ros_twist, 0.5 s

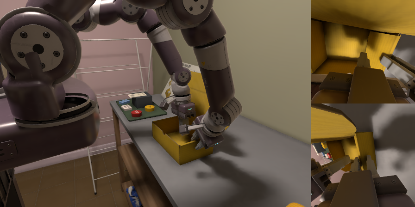R 472 -120 924, 19 60 -78, -6 -78 -62, 24. L 475 -41 929, 5 -8 -100, -9 -99 8, 0. Base. Camera 59 -542 1272, 47 82 -33, 86 -51 -3

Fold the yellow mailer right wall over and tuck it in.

right_twist: {linear: {x: 0.000, y: 0.002, z: 0.000}, angular: {x: 0.00, y: 0.00, z: 0.00}}
right_gripper: {position: 0.022}
left_twist: {linear: {x: -0.007, y: -0.066, z: -0.083}, angular: {x: -0.67, y: 0.05, z: 0.01}}
left_gripper: {position: 0.000}
cmd_vel: {linear: {x: 0.000, y: 0.000}, angular: {z: 0.000}}
